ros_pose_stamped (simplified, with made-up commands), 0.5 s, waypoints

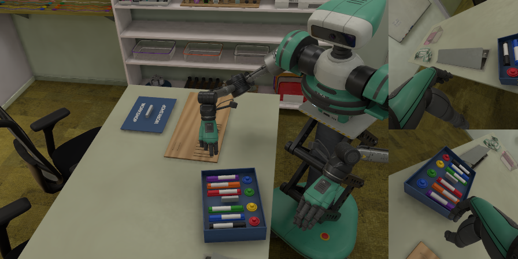R 514 -210 150, -12 -16 -98, 61 77 -20, 27, tips 15 26 125, 24 68 125, 7 68 126, -10 40 66, -21 39 60. L 548 296 246, 1 0 -100, -100 0 -1, 96, tips 15 12 123, 21 -106 124, 4 -106 125, -13 -107 122, -28 -104 102. Base. Camera 1240 694 1196, -45 -64 -63, -79 61 -6
right_pose: {position: {x: 0.5136, y: -0.2104, z: 0.1501}, orientation: {x: -0.329, y: -0.939, z: 0.093, w: 0.031}}
right_gripper: {position: 0.0267}
right_thumb: {thumb_x: 0.0150, thumb_y: 0.0260, thumb_z: 0.1248}
right_index: {index_x: 0.0236, index_y: 0.0675, index_z: 0.1255}
right_middle: {middle_x: 0.0068, middle_y: 0.0679, middle_z: 0.1257}
right_ring: {ring_x: -0.0099, ring_y: 0.0405, ring_z: 0.0663}
right_little: {little_x: -0.0212, little_y: 0.0393, little_z: 0.0597}
left_pose: {position: {x: 0.5475, y: 0.2957, z: 0.2455}, orientation: {x: -0.707, y: 0.707, z: -0.005, w: 0.003}}
left_gripper: {position: 0.0960}
left_thumb: {thumb_x: 0.0150, thumb_y: 0.0120, thumb_z: 0.1231}
left_index: {index_x: 0.0211, index_y: -0.1057, index_z: 0.1242}
left_middle: {middle_x: 0.0040, middle_y: -0.1062, middle_z: 0.1253}
left_ring: {ring_x: -0.0125, ring_y: -0.1069, ring_z: 0.1215}
left_little: {little_x: -0.0281, little_y: -0.1044, little_z: 0.1022}
base: {forward: 0.0000, left: 0.0000, turn_left: 0.000}

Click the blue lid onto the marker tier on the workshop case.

right_pose: {position: {x: 0.5058, y: -0.4042, z: 0.1330}, orientation: {x: -0.589, y: -0.808, z: 0.012, w: 0.009}}
right_gripper: {position: 0.0272}
right_thumb: {thumb_x: 0.0151, thumb_y: 0.0261, thumb_z: 0.1248}
right_index: {index_x: 0.0236, index_y: 0.0673, index_z: 0.1255}
right_middle: {middle_x: 0.0067, middle_y: 0.0677, middle_z: 0.1257}
right_little: {little_x: -0.0218, little_y: 0.0392, little_z: 0.0592}
left_pose: {position: {x: 0.5475, y: 0.2952, z: 0.2455}, orientation: {x: -0.707, y: 0.707, z: -0.005, w: 0.003}}
base: {forward: -0.0001, left: -0.0002, turn_left: 0.000}
